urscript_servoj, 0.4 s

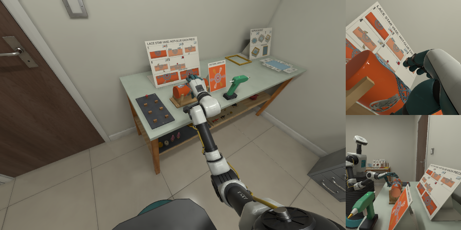R joints 28 19 107 1 -36 5, 661 -346 117, 76 -21 -61, 64 11 76, 96, tips 15 -10 124, 21 104 125, 4 103 125, -13 104 121, -27 99 105. Torso joints 193. Base. Camera 165 -33 502, 62 -27 -74, -34 -94 6
servoj([0.4806, 0.3355, 1.8686, 0.0144, -0.6320, 0.0838])
rq_move(0)
set_thumb([0.015, -0.010, 0.124])
set_index([0.021, 0.104, 0.125])
set_middle([0.004, 0.103, 0.125])
set_ring([-0.013, 0.104, 0.121])
set_little([-0.027, 0.099, 0.105])
set_torso([0.193])
set_base([0.000, 0.000, 0.0000])

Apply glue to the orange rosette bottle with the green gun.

servoj([0.4694, 0.3649, 1.8895, 0.0116, -0.6451, 0.1383])
rq_move(28)
set_thumb([0.015, -0.001, 0.125])
set_index([0.021, 0.097, 0.126])
set_middle([0.004, 0.094, 0.125])
set_ring([-0.013, 0.094, 0.121])
set_little([-0.027, 0.094, 0.107])
set_base([0.000, 0.000, 0.0002])
